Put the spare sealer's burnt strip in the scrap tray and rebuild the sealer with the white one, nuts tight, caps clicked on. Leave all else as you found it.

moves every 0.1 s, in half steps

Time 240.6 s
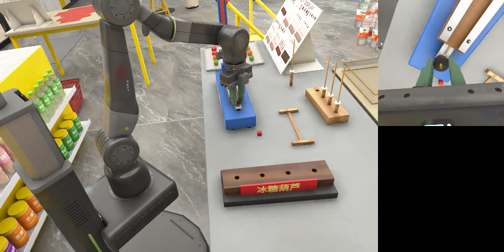C537 R523644469500600500585500552026e446540442

R497500500500610500500
R499500501500610500500
R499500501500608500500
R499500501500608500500
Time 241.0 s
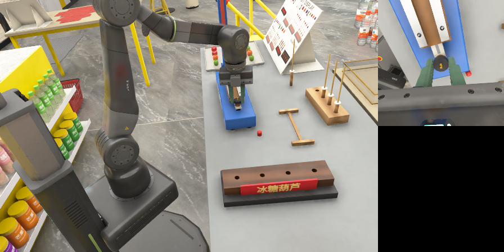C537 R523644469500600500596500473026e446540442

R499500501500610500500
R499500501501610501500
R499500501501610501500
R499500501500610500500
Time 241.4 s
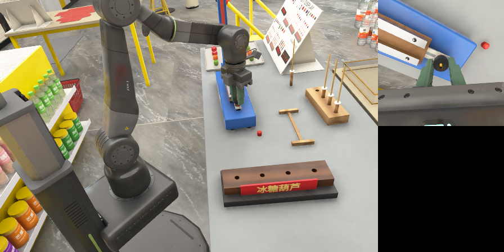C537 R523644469500600500555500416026e446540442

R499500501501608499500
R499500501501608499500
R500500500500610500500
R500500500503610500500
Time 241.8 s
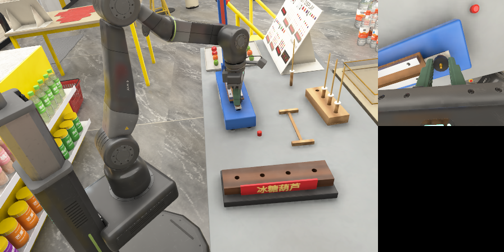C537 R523644469500600499466499406026e447540442

R500500500501610499500
R500500500500608500500
R497500500501608499500
R497500500501610499500
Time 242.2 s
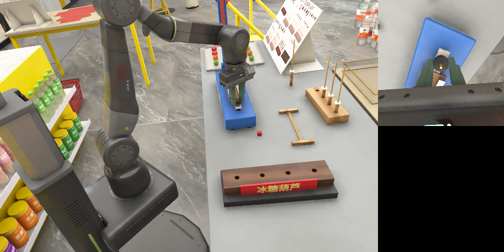C537 R523644469500600500408500460026e446540442

R499500499500610500500
R499500499500602500500
R499500499500588500500
R497500500500562500500
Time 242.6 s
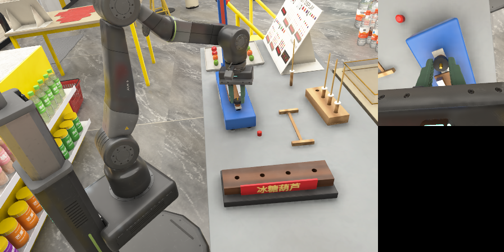C537 R523644469500600500404500527026e447540442

R497498500500530500500
hold
hold
R497498500500500500510
R499498499500500500509
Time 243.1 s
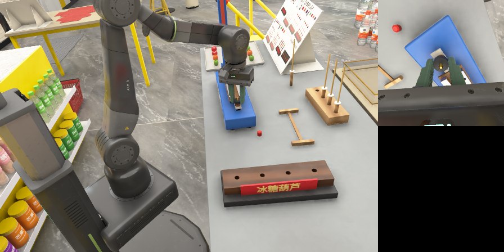C537 R523644469500600500411500546026e446540442

hold
hold
R499500501500494500500
R499500501500468500500
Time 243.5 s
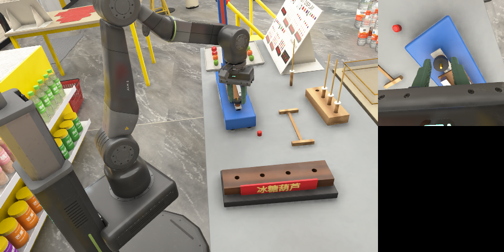C537 R523644469500600500411500545035e447540442

R499500499500436500500
R499498499500412500500
R499498499500398500500
R497498500500392500500
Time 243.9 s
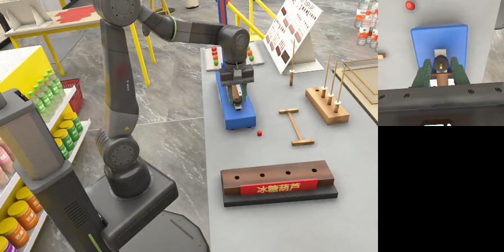C537 R523644469500600500401500485035e447540442

R497500500500392500500
R499500499500392500500
R499498499500390500500
R499498499500390500500
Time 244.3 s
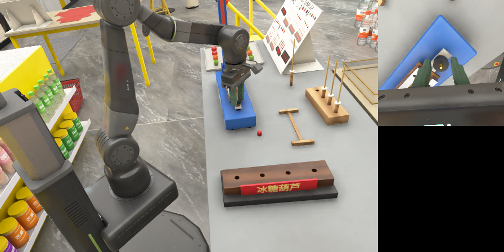C537 R523645469500600500435500424035e446540442

R500498500500392500500
R500500500500392500500
R497500500500390500500
R497500500500390500500
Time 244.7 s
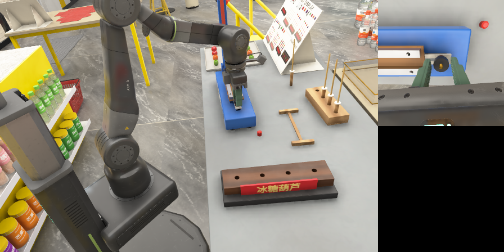C537 R523645469500600500521500402035e446540442

R499498499500392500500
R499498499500392500500
R499498499500390500500
R497498500500390500500
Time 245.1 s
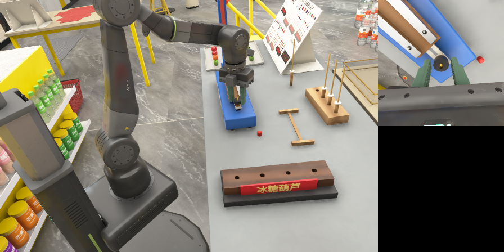C537 R523644469500600500586500449035e446540442

R500500500500392500500
R500500500500392500500
R499498499500390500500
R497498500500390500500
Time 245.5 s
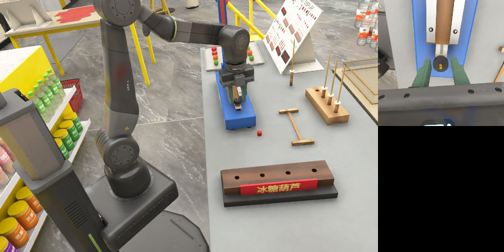C537 R523644469500600500596500528035e447540442

R497498500500392500500
R499500499501392499500
R499500499501390499500
R499498499500390500500
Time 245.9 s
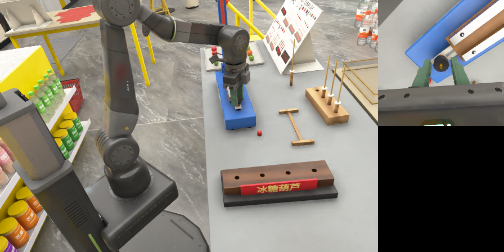C537 R523645469500600500545500589035e446540442

R499498501500394500500
R499500501500406500500
R499500499500422500500
R499498499500454500500
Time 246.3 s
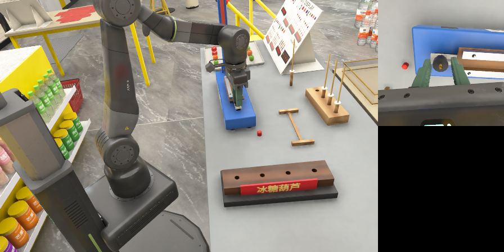C537 R523645469500600500476500597035e447540442

hold
hold
hold
R499500499501500499465
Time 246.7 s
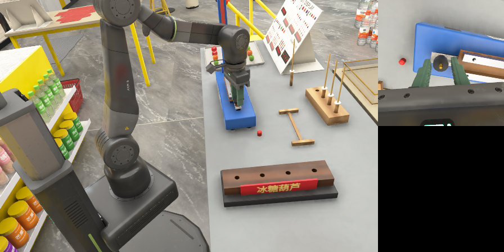C537 R523644469500600500470500595035e447540442

hold
R499498499500500500500
hold
hold
hold
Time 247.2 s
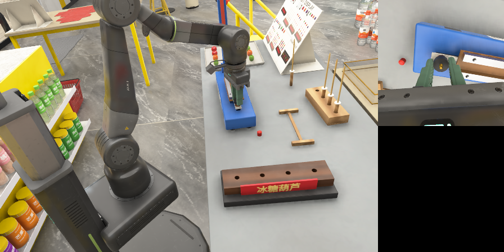C537 R523644469500600500469500595026e446540442

R499498501500518500500
R499498501500548500500
R497498500500576500500
R499498499500596500500
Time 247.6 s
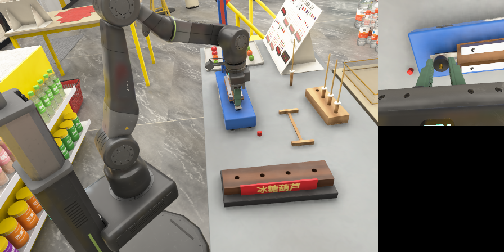C537 R523645469500600500511500599026e446540442

R499498499500606500500
R499498499500608500500
R497498500500608500500
R497498500500610500500
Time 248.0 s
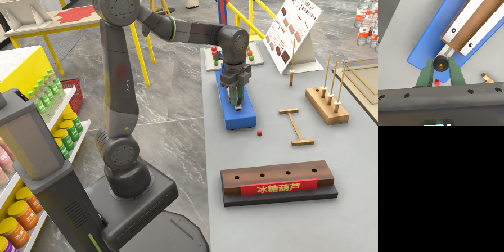C537 R523645469500600500580500561026e446540442

R497498500500610500500
R499498499500608500500
R499498499500608500500
R499498499500610500500
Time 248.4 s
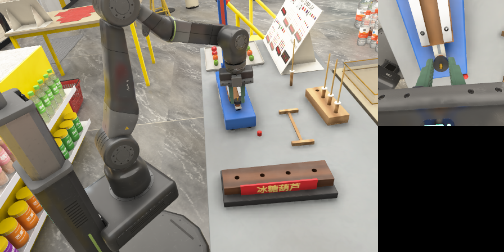C537 R523645469500600500599500483026e446540442

R497498500500610500500
R497498500501610501500
R497498500501610501500
R497498500500608500500
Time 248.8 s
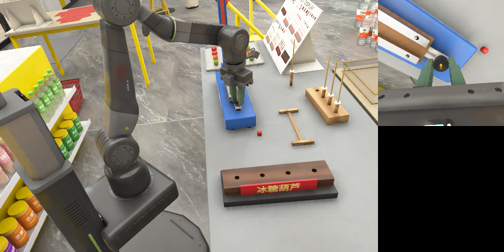C537 R523645469500600500554500416026e446540442

R497498500500608500500
R497498500500610500500
R497498500500610500500
R497498500501610499500
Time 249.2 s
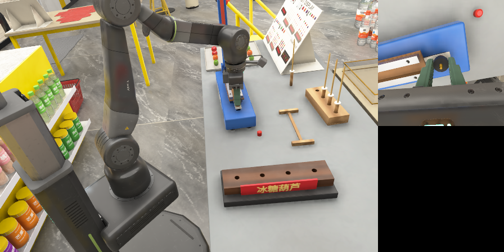C537 R523645469500600500476500403026e447540442

R497498500501610499500
R497498500500608500500
R497498500501608499500
R497498500501610499500
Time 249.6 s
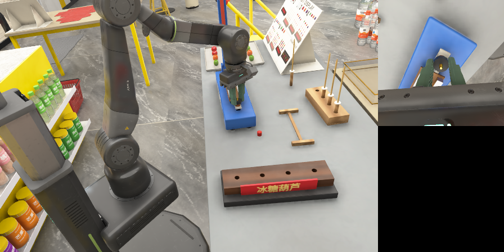C537 R523645469500600500413500451026e446540442

R497498500501610499500
R497498500501608499500
R497498500501602499500
R497498500500590500500
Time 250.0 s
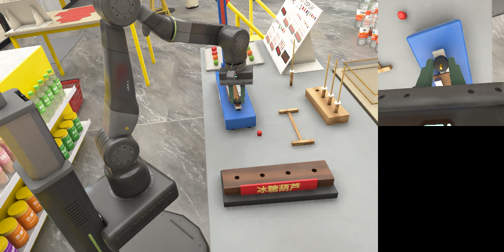C537 R523645469500600500404500527026e447540442

R499498501500562500500
R499498501500528500500
hold
hold
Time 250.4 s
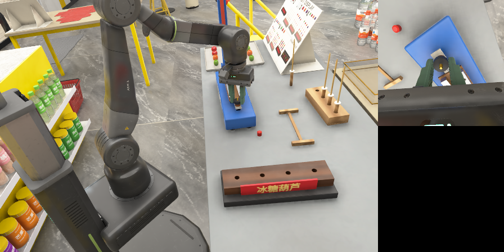C537 R523645469500600500411500546026e447540442

R497498500501500499510
R497498500501500499509
hold
hold
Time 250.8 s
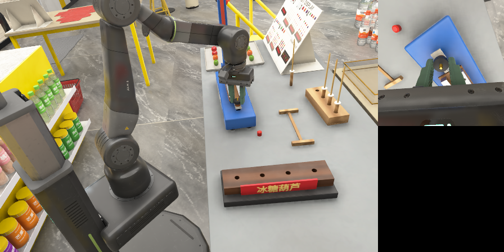C537 R523645469500600500411500546030e446540442

hold
hold
R500500500500494500500
R500500500500468500500
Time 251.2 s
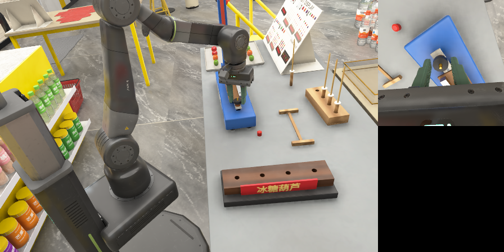C537 R523645469500600500409500542035e446540442

R499498499500436500500
R499498499500412500500
R499498499500398500500
R499500499500392500500
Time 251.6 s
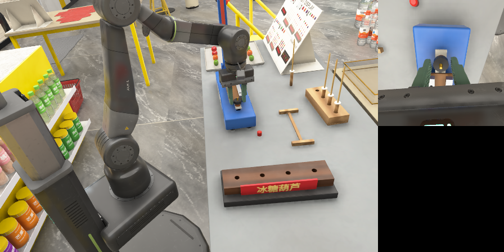C537 R523645469500600500403500475035e447540442

R497500500500392500500
R499500501500392500500
R500498500500390500500
R499498499500390500500
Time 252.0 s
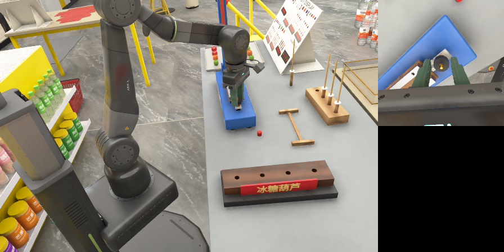C537 R523645469500600500452500412035e447540442

R499498499500392500500
R497498500500392500500
R497500500500390500500
R499500499501390499500
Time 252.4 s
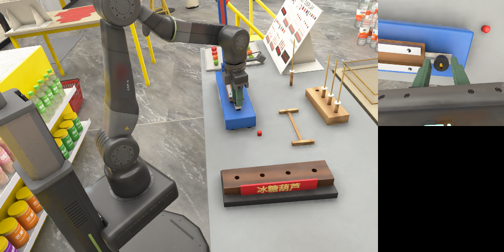C537 R522645469500600500531500405035e447540442

R499498499501392499500
R499498499500392500500
R499500501499390499500
R500500500499390499500
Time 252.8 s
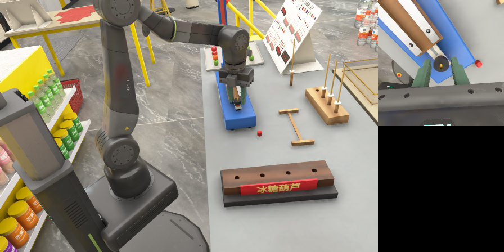C537 R523645469500600500591500458035e447540442

R499498499500392500500
R499498499500392500500
R497498500500390500500
R497498500500390500500
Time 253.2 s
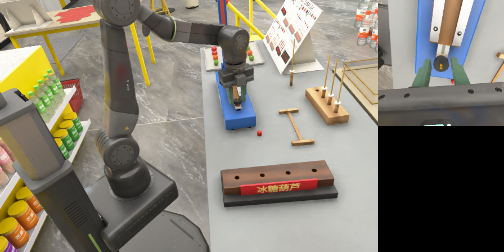C537 R522645469500600500596500528035e446540442

R499500499500392500500
R499500499500392500500
R500500500500392500500
R500498500500390500500
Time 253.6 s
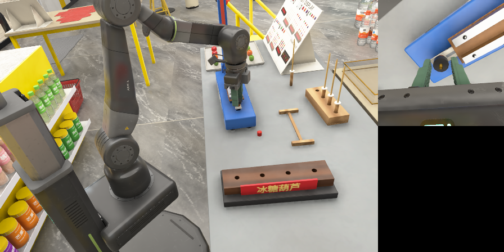C537 R523645469500600500536500593035e447540442

R499498499500392500500
R497498500501404499500
R497498500501422499500
R499498499500456500500
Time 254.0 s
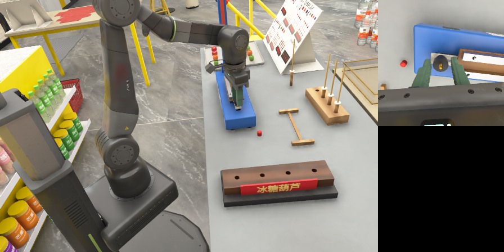C537 R522645469500600500472500596035e446540442

R499500499500486500500
R500500500500498500500
hold
R497498500500500500465
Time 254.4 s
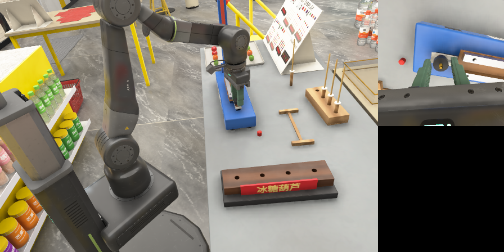C537 R523645469500600500469500595035e447540442

hold
hold
hold
hold
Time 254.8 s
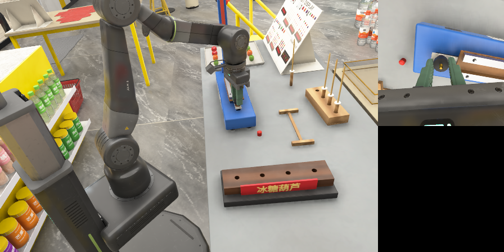C537 R522645469500600500469500595026e446540442

hold
R500500500500506500500
R500500500500532500500
R500500500500562500500
R500500500500588500500
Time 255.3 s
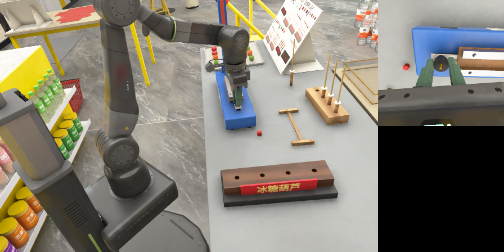C537 R522645469500600500493500600026e447540442

R500500500500602500500
R500500500500608500500
R500500500500610500500
R500500500500610500500
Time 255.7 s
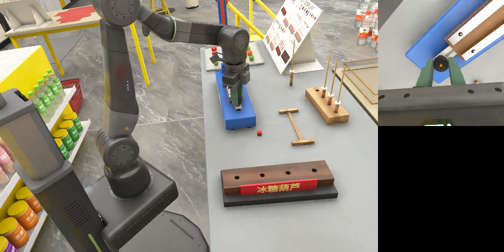C537 R522645469500600500566500575026e447540442

R499500499500608500500
R499500499500608500500
R499500499500610500500
R499500499500610500500
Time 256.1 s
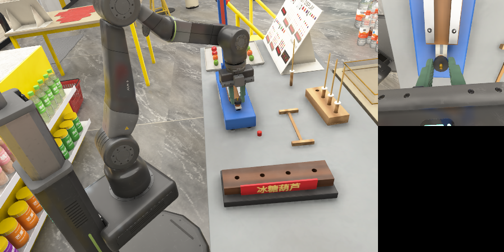C537 R523645469500600500600500503026e447540442

R499500499500608500500
R499500499500608500500
R499500499500610500500
R497500500500610500500
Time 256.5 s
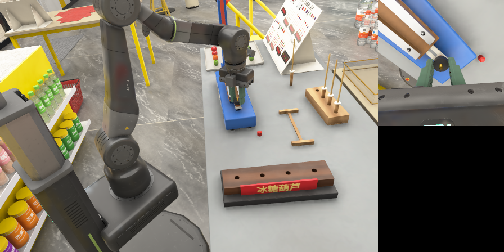C537 R523645469500600500571500429026e447540442

R497500500500610500500
R497500500500608500500
R497500500500608500500
R497500500500610500500
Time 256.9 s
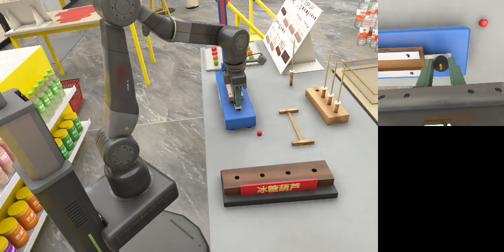C537 R523645469500600500496500400026e446540442

R497500500500610500500
R497500500500608500500
R497500500500608500500
R497500500500610500500
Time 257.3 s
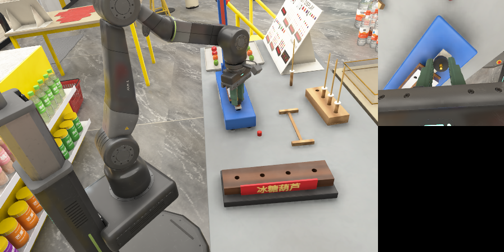C537 R523645469500600500432500427026e446540442

R497500500500610500500
R497500500501610501500
R499500501501606501500
R499500501500596500500
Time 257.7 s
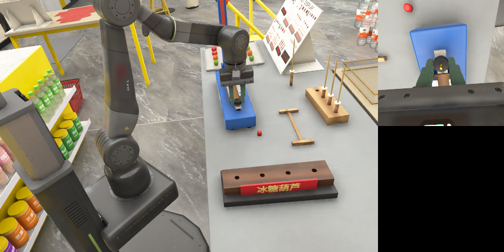C537 R523645469500600500400500510026e447540442

R499500501500578500500
R499500501500546500500
hold
hold
